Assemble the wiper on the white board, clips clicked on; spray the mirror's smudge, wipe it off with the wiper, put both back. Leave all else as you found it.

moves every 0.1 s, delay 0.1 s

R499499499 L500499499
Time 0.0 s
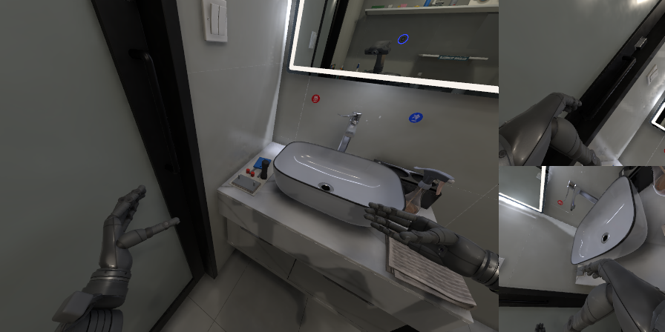C536 R578574306404491525520539590096t515488623i521606624m504606625r487607622l472604602e594630227 L449580315552500585580534451096t515512623i521394624m504394625r487393622l472396602e410630205 E490521

L505499500
L513499502
R500499500 L523499504
L530500505e526510516
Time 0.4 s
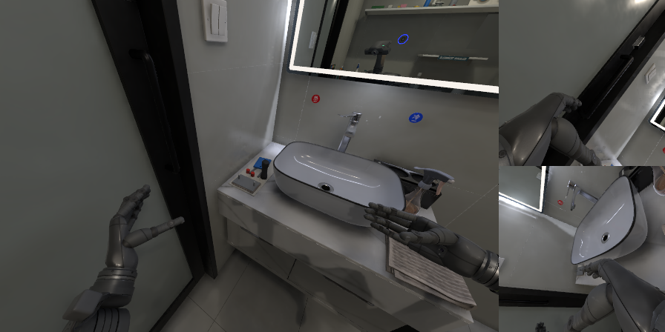C536 R578574306404491525520539590096t515488623i521606624m504606625r487607622l472604602e594630227 L454580316552500585580534451096t515512623i521394624m504394625r487393622l472396602e415632208 E490521

L528499505
L520499503
L511499501
hold
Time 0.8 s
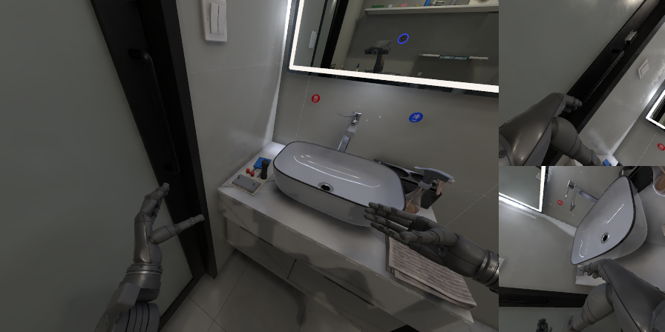C536 R578574306404491525520539590096t515488623i521606624m504606625r487607622l472604602e594630227 L463580318552500585580534451096t515512623i521394624m504394625r487393622l472396602e423635212 E490521

hold
hold
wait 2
L498499499
hold
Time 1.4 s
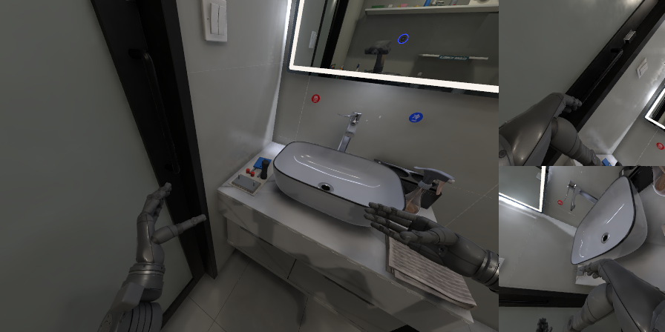C536 R578574306404491525520539590096t515488623i521606624m504606625r487607622l472604602e594630227 L463580318552500585580534451096t515512623i521394624m504394625r487393622l472396602e423635212 E490521

hold
hold
R499497499 L499497499e504499498
R499492499e505491493 L499492499e516498493
R499486498501500500500e508483488 L499485498501500500500e525493489
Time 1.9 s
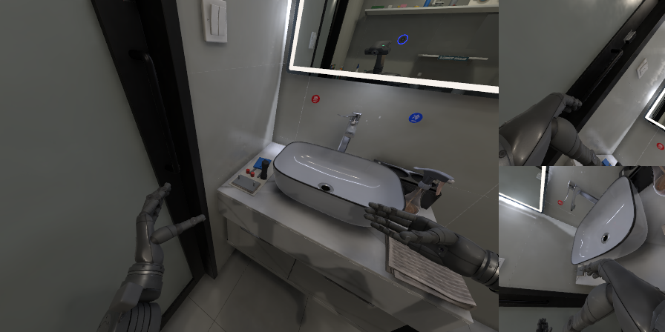C536 R578574306404491525520539590096t515488623i521606624m504606625r487607622l472604602e595629227 L463580319553500585580534451096t515512623i521394624m504394625r487393622l472396602e426636212 E490521

R500481498e508477487 L499481498e528487488
R500477498e507474489 L499477498e527481490
R499473499e509471491 L499474499e525478493
R499472499e509471492 L499473499e521477495
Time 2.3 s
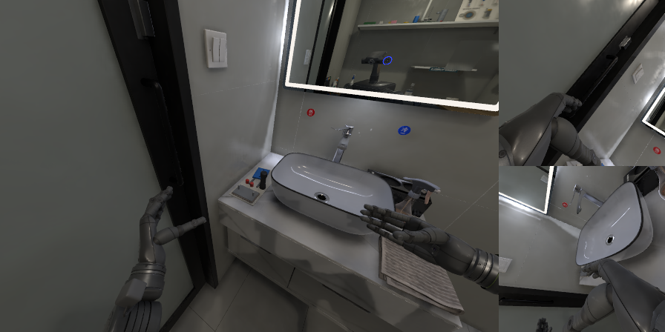C533 R577575313404491525519538591096t515488623i521606624m504606625r487607622l472604602e598629230 L462581325552499585580534451096t515512623i521394624m504394625r487393622l472396602e435640215 E490521

R499476499e505473493 L499476500e517477495
R499478500e503475493 L499479500500500500500e514477494
R499479500e503475494 L499479500e513477494
R499478500e503475494 L499479500e513477495
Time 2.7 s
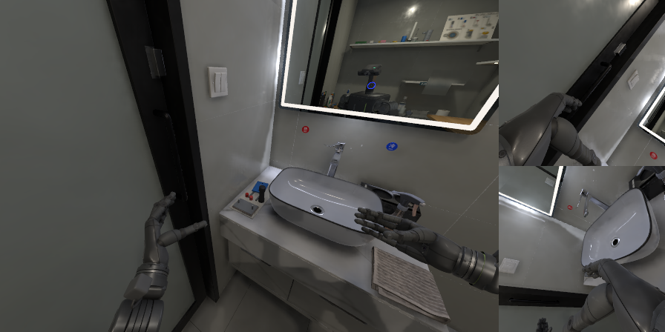C529 R575577320403491524519538591096t515488623i521606624m504606625r487607622l472604602e598630235 L460583332552499585580534451096t515512623i521394624m504394625r487393622l472396602e440642220 E490521

R499478500e503476495 L499479500e512477496
R499479501e502476495 L499480501e511477496
R499479501e502476495 L498480501e510476496
R499478501e503475495 L499479500e510476497
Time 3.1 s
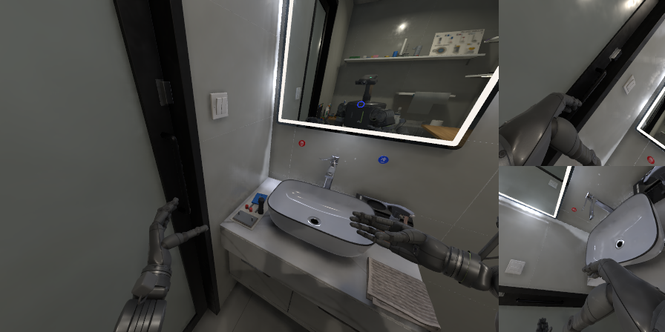C527 R574579327403490524519538591096t515488623i521606624m504606625r487607622l472604602e598631239 L459586338552499585580534451096t515512623i521394624m504394625r487393622l472396602e443643224 E490521

R499478500e503476496 L499479500e510477497
R499478500e503476496 L499479501e510477498
R498479501e503476496 L499480501e509477498
R498480501e503477496 L499481501e509477497
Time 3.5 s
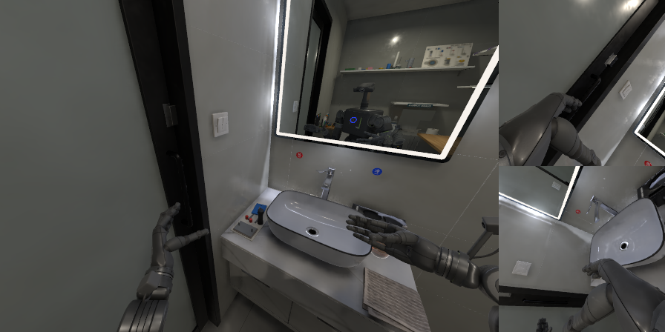C524 R573581332403491524519538591096t515488623i521606624m504606625r487607622l472604602e599631242 L458587344552499585580534451096t515512623i521394624m504394625r487393622l472396602e446644228 E490521

R499480501e503477496 L498481501e510477498
R499480501e503477496 L498480501e510477498
R499480501e503477496 L499481501499500500500e510477498
R499480501e503476496 L499481501e511477498
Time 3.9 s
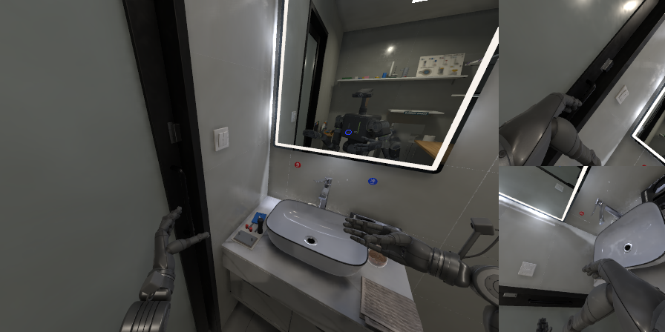C523 R572583336403491524519538591096t515488623i521606624m504606625r487607622l472604602e599631245 L457589348552499585580534451096t515512623i521394624m504394625r487393622l472396602e449644231 E490521

R499481501499500500500e503476495 L499482500e511477497
R498486501e501479494 L499487500e511478495
R498491501e502485494 L499492501e511485496
Le509494499
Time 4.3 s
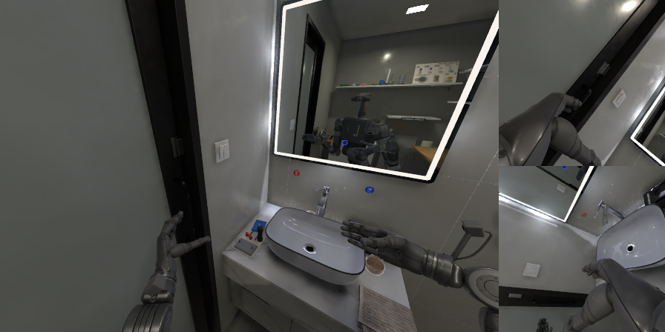C522 R572585338403491524519538590096t515488623i521606624m504606625r487607622l472604602e600631245 L457592350552500585580534451096t515512623i521394624m504394625r487393622l472396602e453644232 E490521

R499499501
hold
hold
hold
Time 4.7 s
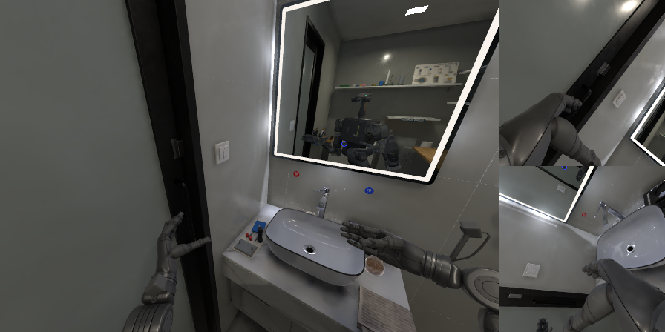C522 R572585338403491524519539590096t515488623i521606624m504606625r487607622l472604602e600631245 L457592350552500585580534451096t515512623i521394624m504394625r487393622l472396602e454644232 E490521

hold
B502499495
B506497487
B511494477
L499501503 B515491468
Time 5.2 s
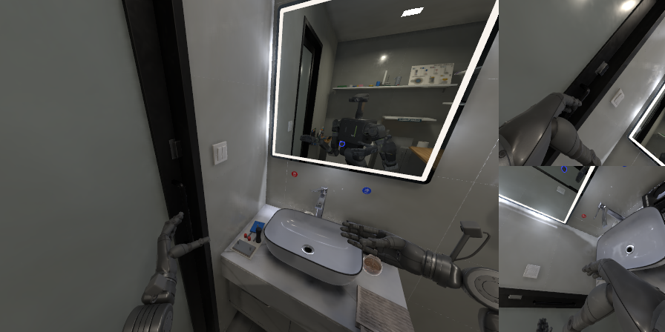C522 R572585339403491524519538590096t515488623i521606624m504606625r487607622l472604602e601631245 L457592350552500585580534451096t515512623i521394624m504394625r487393622l472396602e455644235 E490521

B518489460
B521488453
B524486447
B527483440
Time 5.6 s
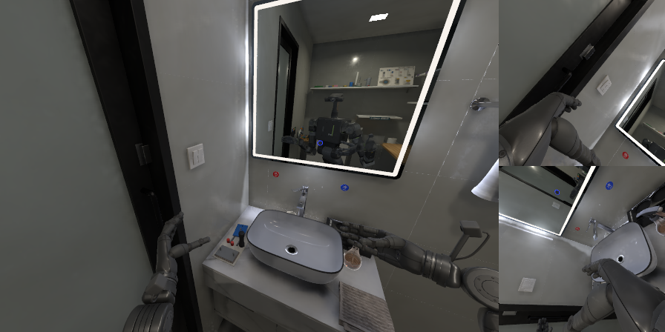C522 R572585339403491524519538590096t515488623i521606624m504606625r487607622l472604602e601631244 L457592350552500585580534451096t515512623i521394624m504394625r487393622l472396602e455644235 E490521

B529481434
B531480428
B533480425
B534479423
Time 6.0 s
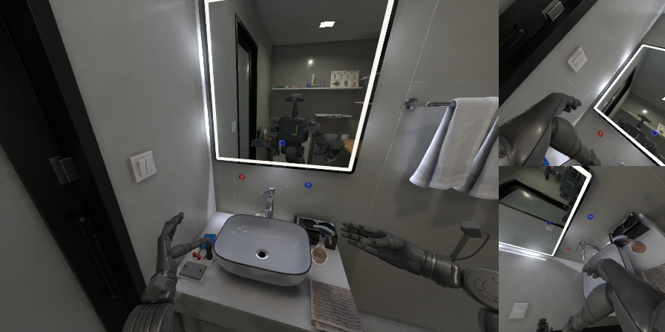C522 R572585338403491524519539590096t515488623i521606624m504606625r487607622l472604602e601631244 L457592350552500585580534451096t515512623i521394624m504394625r487393622l472396602e455644236 E490521

B535478421
B535477419
B535477419
B535477421
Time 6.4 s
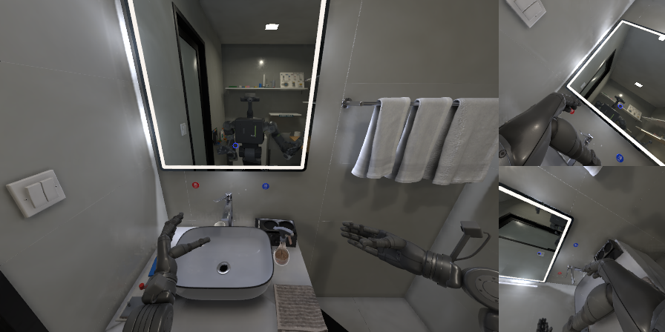C522 R572585338403491524519539590096t515488623i521606624m504606625r487607622l472604602e602631244 L457592350552500585580534451096t515512623i521394624m504394625r487393622l472396602e456644236 E490521

B534478423
B533480426
B531481430
B529482434
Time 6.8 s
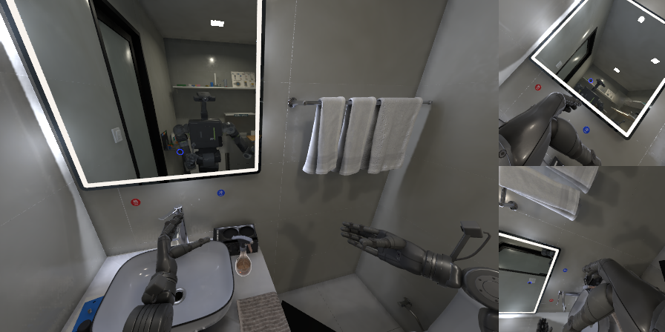C522 R572585338403491524519539590096t515488623i521606624m504606625r487607622l472604602e601631243 L457592350552500585580534451096t515512623i521394624m504394625r487393622l472396602e455644235 E490521

R499499499 B526484440
B524486447
B521487453
B517489462
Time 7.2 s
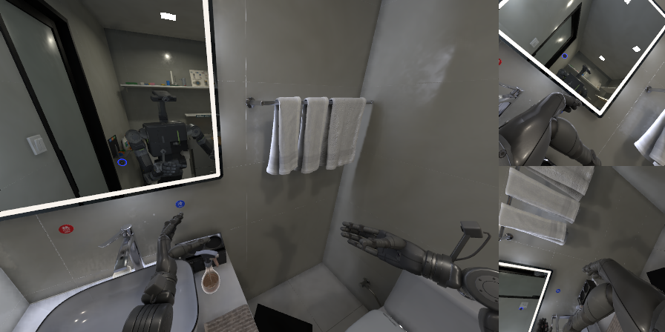C522 R572585338403491524519539590096t515488623i521606624m504606625r487607622l472604602e601631244 L457592350552500585580534451096t515512623i521394624m504394625r487393622l472396602e455644234 E490521

B514492470
B510495478
B506497486
hold
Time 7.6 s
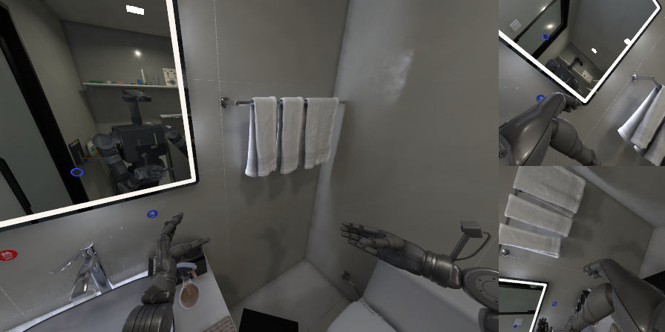C522 R571585338403491524519539590096t515488623i521606624m504606625r487607622l472604602e600631244 L456592350552500585580534451096t515512623i521394624m504394625r487393622l472396602e454644232 E490521

hold
hold
hold
hold
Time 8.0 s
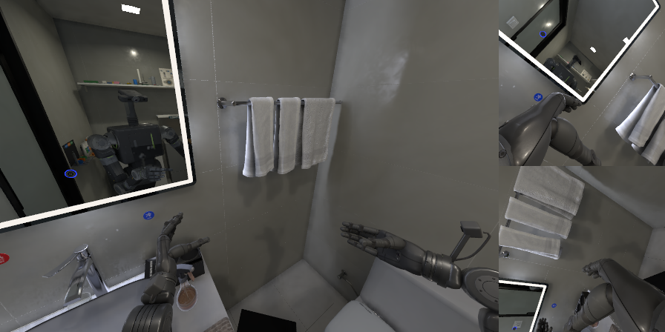C522 R572585338403491524519538590096t515488623i521606624m504606625r487607622l472604602e600631245 L457592350552500585580534451096t515512623i521394624m504394625r487393622l472396602e454644232 E490521

hold
E510503
E534511
E568523
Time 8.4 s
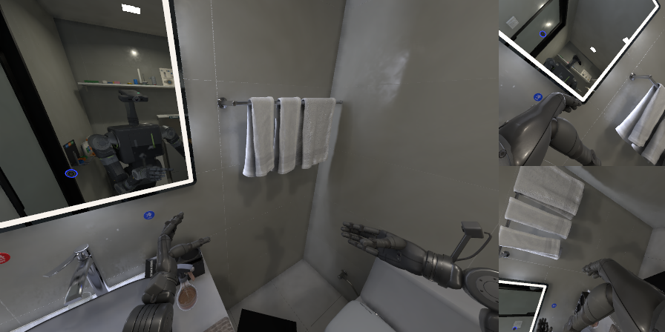C522 R574585337404491527521538590096t515488623i521606624m504606625r487607622l472604602e600631242 L459592351554500584579534449096t515512623i521394624m504394625r487393622l472396602e454644233 E491521

E599533
E620540
E624541
E610537
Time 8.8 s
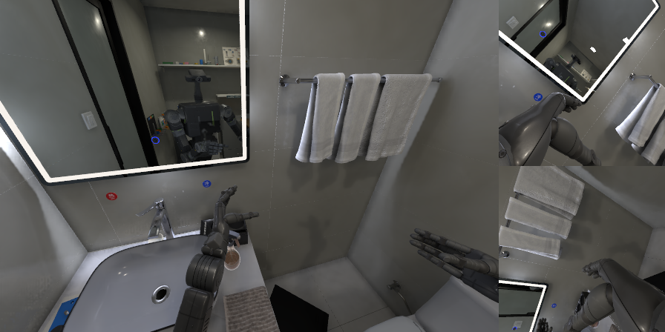C529 R607582305419491558551538577096t515488623i521606624m504606625r487607622l472604602e600628207 L504589358580500560557534425096t515512623i521394624m504394625r487393622l472396602e459641249 E511528

E581527
hold
hold
hold
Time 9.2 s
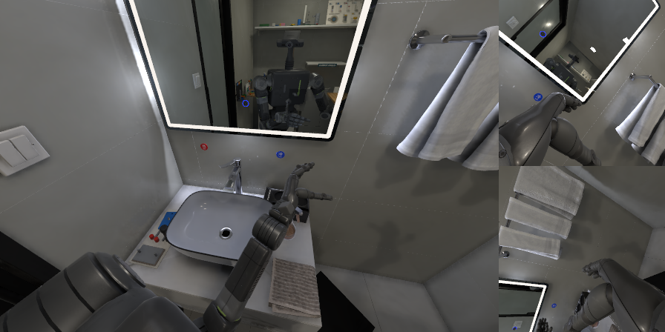C537 R630579257449491585577538551096t515488623i521606624m504606625r487607622l472604602e584625170 L556586346597500524522534409096t515512623i521394624m504394625r487393622l472396602e471638264 E535536

hold
hold
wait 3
Li501500500r500505501
Lm501500500r500528499l501515506
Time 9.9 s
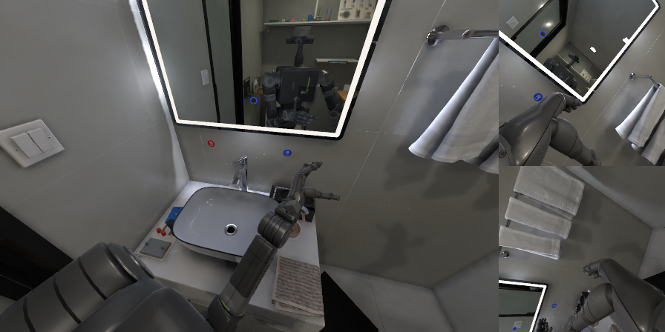C537 R630579255450491586578538550096t515488623i521606624m504606625r487607622l472604602e583625169 L558586345597500523521534408096t515512623i521394624m504394625r487394622l472396602e472638264 E535536

Li502500500m502500500r501560478l505546502
Lr502558452l507563477
Lr504532448l506546454
Lr502507468l503516460
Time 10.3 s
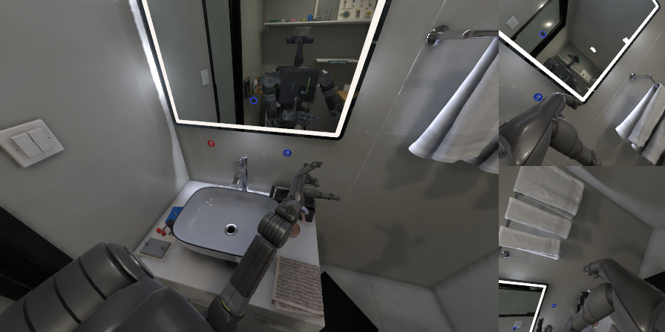C537 R630579255450491586578538550096t515488623i521606624m504606625r487607622l472604602e583625169 L558586345597500523521534408096t515512623i523395624m506394625r490460578l478461582e472638264 E535536

Ll501501482
Lr500500498l500498495
Lr500500499l500499497e497500503
Ll500499497e490501511
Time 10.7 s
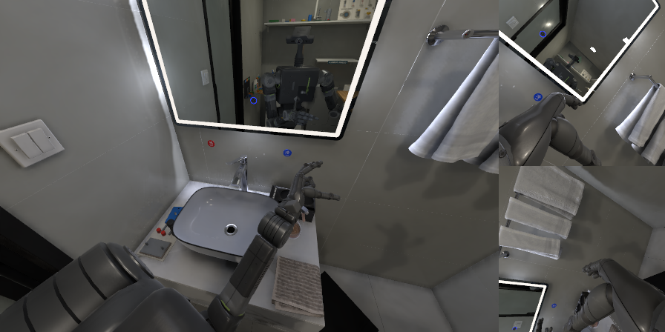C537 R630579255450491586578538550096t515488623i521606624m504606625r487607622l472604602e583625169 L558586345597500523521534408096t515512623i523394624m506394625r490460567l478461562e471638265 E535536

Le483502519
Ll501501499e480502524
Le480500526
Le479498528
